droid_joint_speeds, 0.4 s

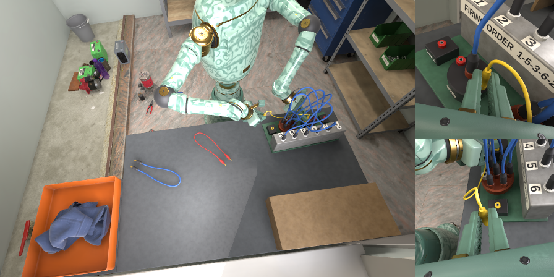R joints 76 76 -83 118 -84 48 -52, 438 -228 175, 28 67 -68, 92 -39 0, 11. L joints 98 -13 -137 79 -164 81 108, 577 -23 80, 85 11 -52, 13 -99 0, 10. Torso joints 393. Base. Camera 687 -752 1028, -37 27 -89, 70 71 -7

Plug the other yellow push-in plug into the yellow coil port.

[0.00, 0.00, 0.00, 0.00, 0.00, 0.00, 0.00, 1.00, 0.00, 0.00, 0.00, 0.01, 0.01, 0.01, -0.01, 0.77, 0.000, 0.000, 0.000, 0.000]
